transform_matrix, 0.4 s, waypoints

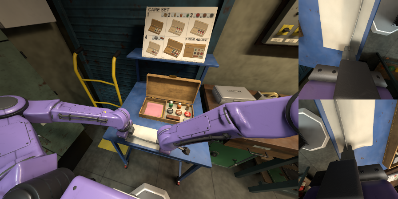R 368 0 842, 25 0 -97, 97 -1 25, 2. L 371 219 842, 13 0 -99, -99 1 -13, 2. Base. Camera 129 23 1412, 69 20 -69, 27 -96 0
right matrix: 0.006 0.968 0.250 0.368 1.000 -0.005 -0.004 0.000 -0.003 0.250 -0.968 0.842; gripper: 0.002
left matrix: -0.008 -0.991 0.135 0.371 -1.000 0.008 -0.004 0.219 0.003 -0.135 -0.991 0.842; gripper: 0.002
base: 0.000 0.000 0.000

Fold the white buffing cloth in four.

right matrix: 0.005 0.966 0.258 0.366 1.000 -0.006 0.001 0.000 0.003 0.258 -0.966 0.839; gripper: 0.001
left matrix: -0.008 -0.991 0.137 0.368 -1.000 0.008 -0.004 0.219 0.003 -0.137 -0.991 0.840
